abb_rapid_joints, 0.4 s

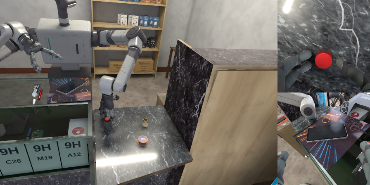R joints 70 42 -31 123 -101 79 -75, 509 -39 320, 42 68 -60, 79 -60 -13, 126, tips 0 -75 146, 12 74 147, -12 74 147. L joints -53 143 39 84 -64 59 60, 620 251 19, 0 0 -100, 87 50 0, 44, tips 0 31 145, 12 -30 146, -12 -30 146. Torso joints 168. Camera 1473 184 721, -82 24 -51, 22 97 9
T_ROB_R: MoveAbsJ [70.5,41.9,-31.2,122.5,-100.8,78.7,-74.8], vmax, fine, tool0;
T_ROB_R: g_MoveTo 126.1;
T_ROB_R: Set_thumb [0.0,-74.9,145.6];
T_ROB_R: Set_index [11.5,73.6,146.7];
T_ROB_R: Set_middle [-11.5,73.6,146.7];
T_ROB_L: MoveAbsJ [-53.0,142.5,39.5,83.8,-63.6,59.2,60.1], vmax, fine, tool0;
T_ROB_L: g_MoveTo 44.3;
T_ROB_L: Set_thumb [0.0,31.0,145.3];
T_ROB_L: Set_index [11.5,-30.4,146.4];
T_ROB_L: Set_middle [-11.5,-30.4,146.4];
Set_torso [168.3];

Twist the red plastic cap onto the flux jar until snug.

T_ROB_R: MoveAbsJ [70.4,41.9,-31.2,122.5,-100.8,78.7,-74.8], vmax, fine, tool0;
T_ROB_L: MoveAbsJ [-53.1,142.6,39.3,83.7,-63.8,58.8,60.2], vmax, fine, tool0;
T_ROB_L: g_MoveTo 36.3;
T_ROB_L: Set_thumb [0.0,26.0,145.3];
T_ROB_L: Set_index [11.5,-25.6,146.4];
T_ROB_L: Set_middle [-11.5,-25.5,146.4];
